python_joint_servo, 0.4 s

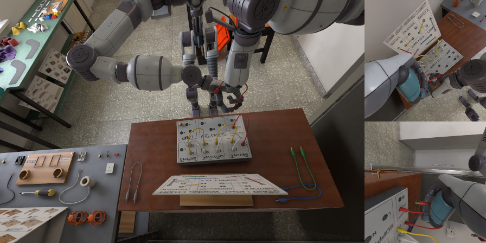R joints 109 39 -100 124 37 -25 -21, 627 119 145, 74 34 -57, -43 91 -1, 0, tips 22 42 133, 27 67 135, 9 54 81. L joints 116 40 -71 109 91 -105 59, 610 88 332, -49 9 -87, -86 15 49, 0, tips 23 -48 134, 28 -65 136, 9 -56 79. Torso joints 463. Base. Camera 1030 -27 799, -49 -12 -86, 3 99 -16
right.servo_j([1.897, 0.686, -1.750, 2.158, 0.653, -0.439, -0.370])
right.gripper.move(0.000)
right.move_thumb(0.022, 0.042, 0.133)
right.move_index(0.027, 0.067, 0.135)
right.move_middle(0.009, 0.054, 0.081)
left.servo_j([2.033, 0.693, -1.240, 1.910, 1.595, -1.827, 1.032])
left.gripper.move(0.000)
left.move_thumb(0.023, -0.048, 0.134)
left.move_index(0.028, -0.065, 0.136)
left.move_middle(0.009, -0.056, 0.079)
torso.move(0.463)
base.move(0.000, 0.000, 0.000)

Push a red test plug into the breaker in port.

right.servo_j([1.647, 0.726, -1.627, 2.102, 0.460, -0.286, -0.340])
right.move_thumb(0.026, 0.058, 0.125)
right.move_index(0.031, 0.051, 0.126)
right.move_middle(0.009, 0.056, 0.078)
left.servo_j([2.003, 0.721, -1.347, 1.927, 1.535, -1.712, 1.016])
left.move_thumb(0.025, -0.057, 0.129)
left.move_index(0.029, -0.056, 0.131)
